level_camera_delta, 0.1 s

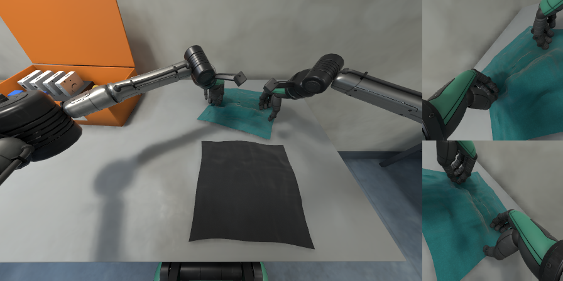R 205 354 394, 0 100 0, -20 1 98, 48, tips 15 16 124, 21 78 126, 4 78 125, -13 79 122, -28 81 109. L 20 354 446, 0 100 3, -34 3 -94, 0, tips 18 -46 122, 25 -58 126, 4 -50 122, -13 -49 122, -28 -51 109. Base. Head 0 38. Camera 369, 0 80 60, 100 0 0

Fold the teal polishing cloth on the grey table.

R500505500500500500501t500500500i500500500m500500500r500500500l500500500 L500502500500500500500t501474485i495520491m500503498r500500500l500500500 B500500500 E501500
